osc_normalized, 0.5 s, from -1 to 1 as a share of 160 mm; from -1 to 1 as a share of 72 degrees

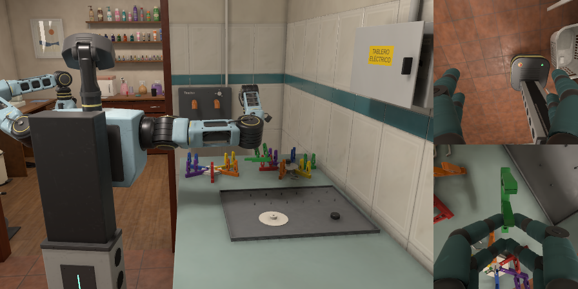R 390 -526 172, -8 -7 -99, -90 43 5, 5, tips 19 -7 129, 19 14 131, -19 5 128, -19 -5 128. L 407 283 226, 0 0 -100, 0 -100 0, 112, tips 19 66 131, 19 -66 131, -19 -66 131, -19 66 131. Base. Camera -1001 -493 582, 96 8 -28, 8 -100 -1

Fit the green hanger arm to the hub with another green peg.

[0.467, 0.532, 0.006, 0.078, 0.059, 0.689, 1.00, -0.007, -0.003, 0.003, 0.006, 0.000, 0.006, 0.000, 0.006, 0.006, 0.000, 0.000, 0.000, 0.001, 0.002, -0.001, 0.000, 0.000, 0.000, -1.00, 0.000, 0.000, 0.000, 0.000, 0.000, 0.000, 0.000, 0.000, 0.000, 0.000, 0.000, 0.000, 0.000, 0.000, 0.000]
